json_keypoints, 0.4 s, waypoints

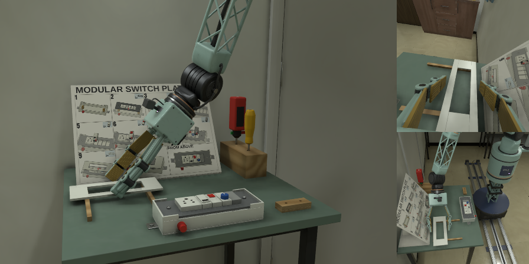R 715 -674 35, 68 1 -73, 2 -100 0, 108. Camera 812 219 344, -33 -92 -20, -94 33 1
{"arm": {"points": [633.1, -675.3, 123.3, 713.7, -610.1, 35.3, 715.7, -737.9, 35.3]}}

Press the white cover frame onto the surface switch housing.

{"arm": {"points": [633.1, -674.9, 123.4, 714.0, -624.0, 35.4, 715.4, -723.8, 35.5]}}
